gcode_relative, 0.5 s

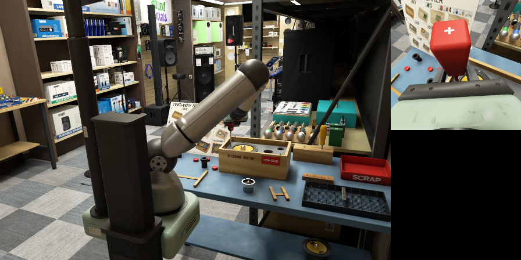R 665 -36 227, 68 44 -58, 53 -84 -1, 42. Base. Camera -688 -463 655, 86 40 -31, 40 -91 -4

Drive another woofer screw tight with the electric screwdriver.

G91 G1 X0.0 Y0.0 Z0.0 A0.0 B0.0 C0.0 S32.3
